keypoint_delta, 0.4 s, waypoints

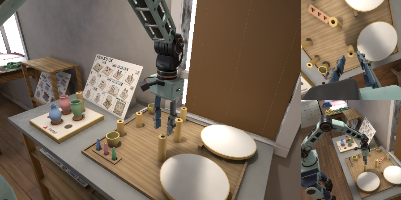R 55 373 564, 0 100 -1, 71 0 -71, 46. Base. Camera 539, 1 44 90, 100 -2 0

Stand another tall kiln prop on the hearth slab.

R499552499500500500499500500 B500500500
